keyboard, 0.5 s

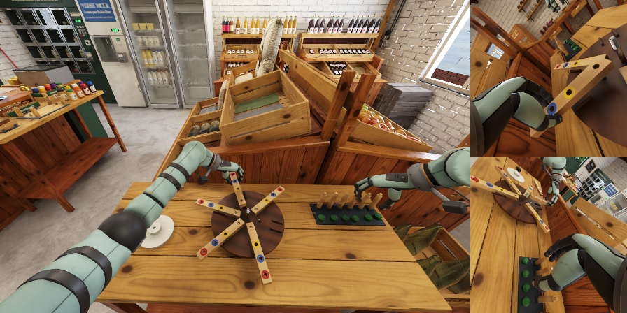R 382 399 310, 0 100 0, -76 0 65, 42, tips 13 12 105, 17 67 106, 4 67 105. L -1 493 479, 21 98 5, -95 21 -24, 18, tips 13 -23 104, 19 -54 105, 4 -54 105. Base. Head 1 32. Camera 1412, 0 61 79, 100 0 0

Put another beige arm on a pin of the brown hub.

L> d14 f6 w1 k1 e4 j11 x15
